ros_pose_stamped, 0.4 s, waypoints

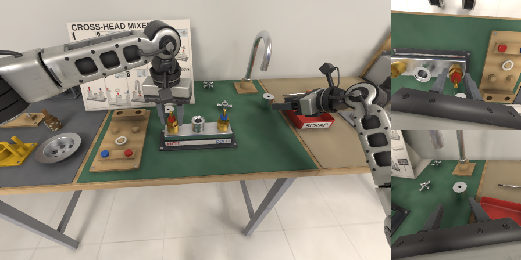R 595 -308 65, 70 44 -55, 53 -85 0, 60. L 488 59 86, 0 0 -100, 13 99 0, 38. Base. Head -1 44. Camera 122 -1 398, 72 -1 -69, -2 -100 0
right_pose: {position: {x: 0.5951, y: -0.3078, z: 0.0649}, orientation: {x: -0.847, y: -0.243, z: -0.453, w: 0.133}}
right_gripper: {position: 0.0598}
left_pose: {position: {x: 0.4884, y: 0.0588, z: 0.0856}, orientation: {x: -0.066, y: -0.998, z: 0.000, w: 0.000}}
left_gripper: {position: 0.0382}
base: {forward: 0.0000, left: 0.0000, turn_left: 0.000}
head: {pan: -0.018, tilt: 0.767}

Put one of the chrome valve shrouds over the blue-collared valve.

right_pose: {position: {x: 0.6315, y: -0.2925, z: 0.0437}, orientation: {x: -0.851, y: -0.229, z: -0.455, w: 0.126}}
left_pose: {position: {x: 0.4886, y: 0.0590, z: 0.0864}, orientation: {x: 0.371, y: -0.929, z: 0.000, w: 0.000}}
